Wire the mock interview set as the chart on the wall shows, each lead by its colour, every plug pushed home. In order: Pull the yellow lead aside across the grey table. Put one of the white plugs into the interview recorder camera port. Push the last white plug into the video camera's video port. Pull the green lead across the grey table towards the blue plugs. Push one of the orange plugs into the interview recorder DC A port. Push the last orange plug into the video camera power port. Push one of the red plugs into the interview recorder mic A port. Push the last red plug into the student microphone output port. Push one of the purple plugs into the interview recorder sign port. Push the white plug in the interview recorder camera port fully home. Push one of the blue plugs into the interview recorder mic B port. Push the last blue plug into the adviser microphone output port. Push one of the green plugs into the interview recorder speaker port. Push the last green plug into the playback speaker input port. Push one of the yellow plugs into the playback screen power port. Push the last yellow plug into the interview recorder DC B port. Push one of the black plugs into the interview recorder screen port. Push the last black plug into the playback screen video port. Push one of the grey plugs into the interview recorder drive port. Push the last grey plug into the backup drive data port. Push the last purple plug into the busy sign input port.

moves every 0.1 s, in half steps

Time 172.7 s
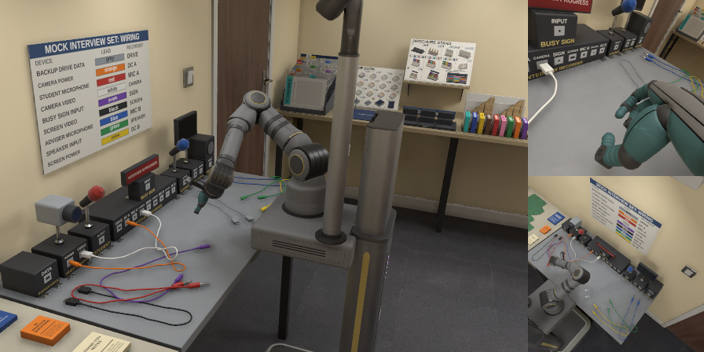C521 R455672612457590502504499600014t514520591i514558592m506536562e496594651

R537502359498474499500e443488393
R538504362498474499500e453488385
R538508362499472497500
R538514363498472499500
R536520367498472499500e477512380
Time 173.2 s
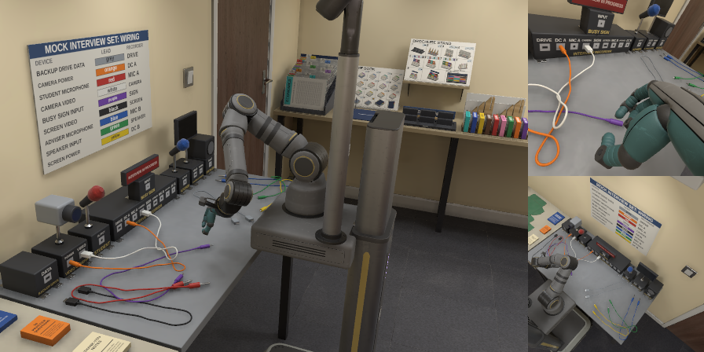C521 R463673580458591493483499599014t514520591i514558592m506536562e485593625

R533530379498474499500e486516386
R531536393498478499500
R524544417498482499500
R517546438498488499500
R511544461
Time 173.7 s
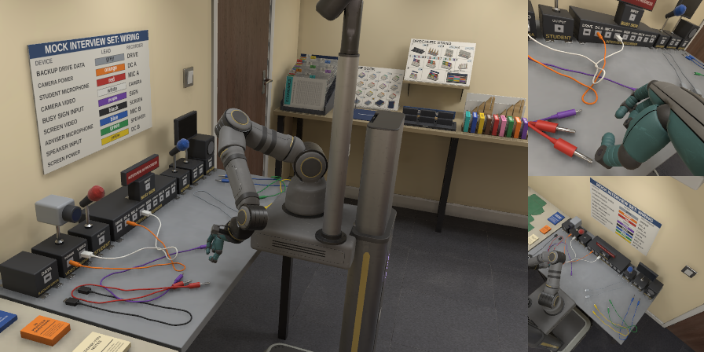C521 R469682556460591487467500595014t514520591i514558592m506536562e482599603

R508540477
R502526490
R501512498
hold
hold
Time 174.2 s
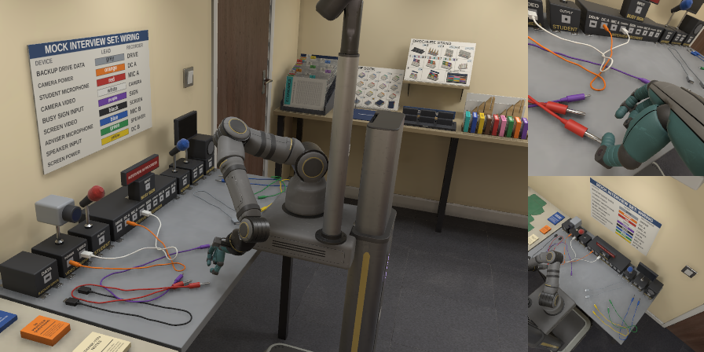C521 R470688553460591486467500594014t514520591i514558592m506536562e481603598

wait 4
R498498504
hold
hold
hold
R482504496
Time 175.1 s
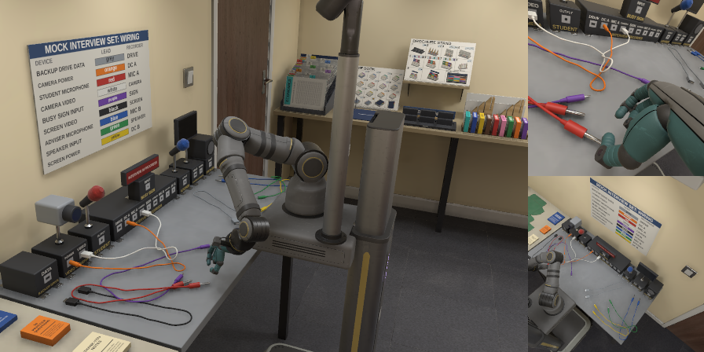C521 R470688553460591486467500594014t514520591i514558592m506536562e481603599

R463512490
R452528485
R452542485
R466548489
R478548495e493538486
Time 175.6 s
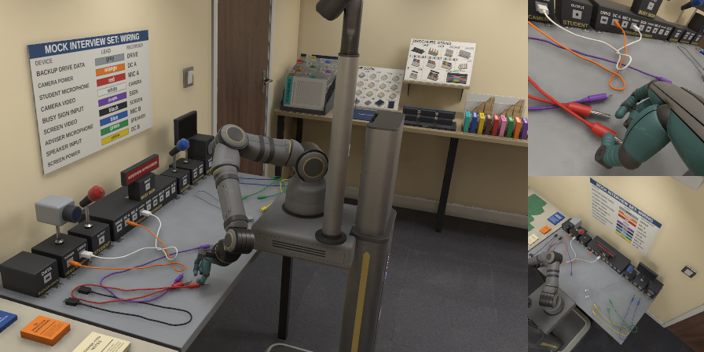C521 R461694550460591486467500594014t514520591i514558592m506536562e480608596

R489540500e494536489
R495532502
R499518502
hold
hold
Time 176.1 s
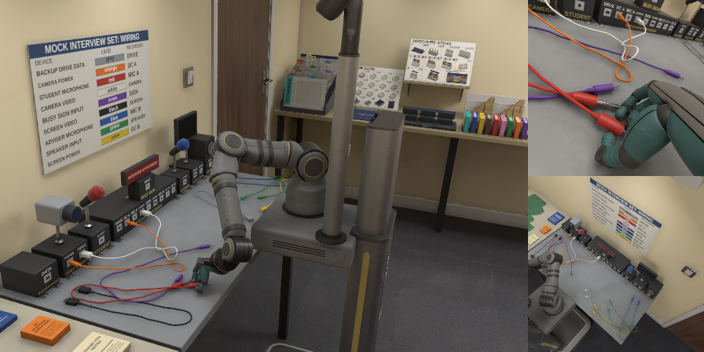C521 R460701550460591486467500594014t514520591i514558592m506536562e479613595

R497500501502500501500
R499498502
hold
hold
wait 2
Rt501505500i501495500
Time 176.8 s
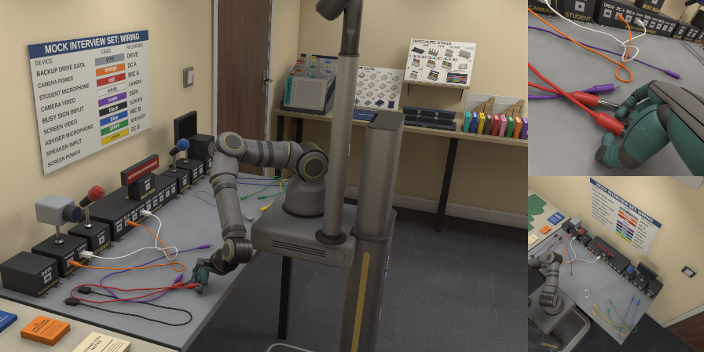C521 R460701550460591487467499594014t514520591i514558592m506536562e479613594

hold
Rt500504500i501495500
Rt500502500i501495500
Rt500502500i501495500
Ri500495500
